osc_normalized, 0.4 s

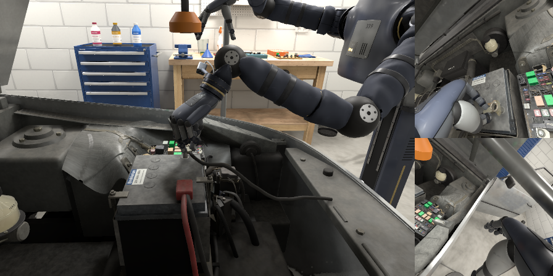R 600 -49 1134, 0 0 -100, 100 0 0, 96, tips 15 -12 123, 21 106 124, 4 106 125, -13 107 122, -28 104 102. L 691 326 901, -1 2 -100, -89 -45 0, 0, tips 15 -35 124, 16 -55 126, 7 -45 63, -10 -42 56, -22 -42 51. Camera 674 879 1173, -5 -91 -41, -100 5 1

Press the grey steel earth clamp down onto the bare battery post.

[0.000, 0.000, 0.000, 0.000, 0.000, 0.000, -1.00, 0.000, 0.000, 0.000, 0.000, 0.000, 0.000, 0.000, 0.000, 0.000, 0.000, 0.000, 0.000, 0.000, 0.000, 0.000, -0.002, 0.000, -0.061, 0.000, 0.000, 0.000, 1.00, 0.007, -0.002, -0.001, 0.001, -0.003, 0.006, 0.000, 0.000, 0.000, 0.003, -0.007, -0.007, 0.000, 0.000, 0.000]
